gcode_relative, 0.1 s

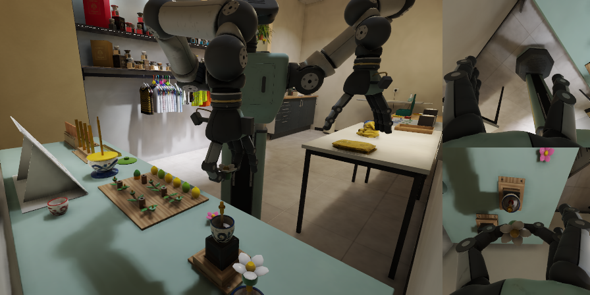R 610 -48 223, -4 3 -100, -85 52 5, 15, tips 0 -20 129, 23 78 145, 0 13 131, -23 78 145. L 400 297 305, 0 0 -100, 0 -100 0, 126, tips 0 76 145, 23 -74 147, 0 -74 147, -23 -74 147. Base. Camera 1053 -27 412, -96 -7 -27, -8 100 2

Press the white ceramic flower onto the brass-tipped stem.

T1 G91 G1 X-0.2 Y-1.9 Z-6.9 A-0.4 B-0.3 C0.0 S0.0
